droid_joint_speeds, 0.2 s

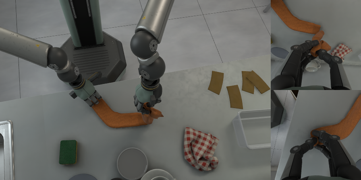R joints 100 21 -109 95 -55 3 137, 584 2 827, 18 28 -94, 85 43 29, 0, tips 0 -4 143, 23 -1 144, 0 12 148, -23 1 144. L joints 122 19 -128 70 -66 28 52, 703 200 978, 22 0 -98, -1 100 -1, 0, tips 0 6 143, 23 -2 144, 0 -12 147, -23 -2 144. Torso joints 627. Base. Camera 927 49 1786, -34 14 -93, 21 98 7

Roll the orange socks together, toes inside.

[0.00, 0.00, 0.00, 0.00, 0.00, 0.00, -0.01, 1.00, 0.000, 0.000, 0.000, 0.000, 0.000, 0.000, 0.000, 0.000, 0.000, 0.000, 0.000, 0.000, -0.06, -0.03, 0.07, 0.11, -0.01, -0.07, 0.13, 1.00, 0.000, 0.000, 0.000, 0.000, 0.000, 0.000, 0.000, 0.000, 0.000, 0.000, 0.000, 0.000, 0.000, 0.000, 0.000, 0.00]
